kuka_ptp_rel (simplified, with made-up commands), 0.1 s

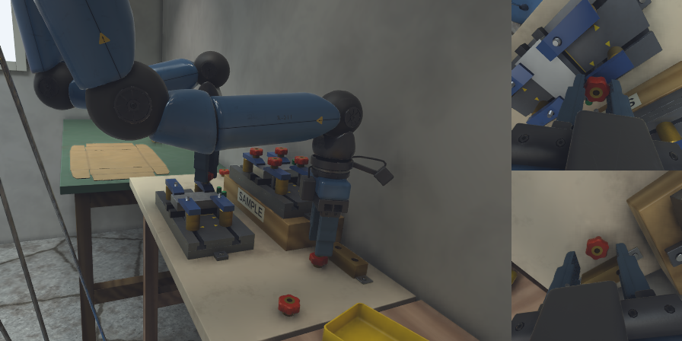R joints 2 15 80 0 -95 -158, 530 -234 762, 0 0 -100, 42 91 0, 48. L joints -28 4 103 0 -107 158, 412 41 811, 0 0 -100, 76 65 0, 30. Torso joints 671. Base. Camera 141 -702 1046, 45 85 -27, 89 -45 8

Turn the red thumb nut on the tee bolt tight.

R: PTP_REL {A1 0.02, A2 0.03, A3 -0.08, A4 0.01, A5 0.04, A6 -0.01}
L: PTP_REL {A1 -0.01, A2 0.05, A3 -0.09, A4 -0.06, A5 0.00, A6 -12.67}
L: GRIP(24.5)
